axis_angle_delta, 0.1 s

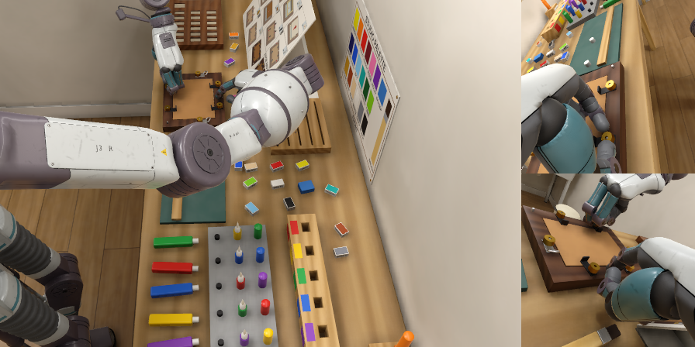R 633 259 13, -11 19 -98, -49 84 22, 0, tips 44 96 117, 40 137 150, 7 50 80. L 459 394 23, 0 -1 -100, -11 99 -1, 4, tips 24 -40 132, 27 -76 135, 8 -54 92. Base. Camera 285 -734 988, 25 60 -76, 94 -34 4

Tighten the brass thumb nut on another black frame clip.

right position: 0.2 -0.4 -1.9; rotation: -0.81 -0.58 0.00 4.9; thumb: 0.1 0.0 0.0; index: -0.2 -2.5 0.6; middle: 0.0 0.0 0.0
left position: 0.1 0.2 -0.2; rotation: -0.03 -0.03 1.00 14.0; gripper: 0.5; thumb: 0.0 0.1 0.1; index: 0.0 -0.1 0.1; middle: -0.1 0.0 0.1
base: 0.0 0.0 0.0
